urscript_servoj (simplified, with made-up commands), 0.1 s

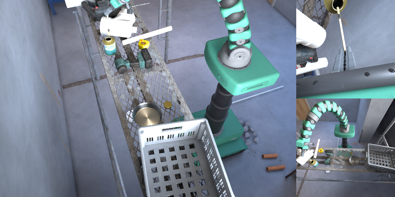R joints 25 10 12 20 -12 7 11, 642 -410 250, 64 -28 -71, 63 72 29, 4. Torso joints 420. Camera 786 790 1055, -17 -56 -81, -95 32 -2
servoj([0.4371, 0.1823, 0.2071, 0.3558, -0.2080, 0.1309, 0.2002])
rq_move(246)
set_torso([0.420])

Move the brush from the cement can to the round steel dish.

servoj([0.4147, 0.1607, 0.1960, 0.3696, -0.2673, 0.1454, 0.0839])
rq_move(255)
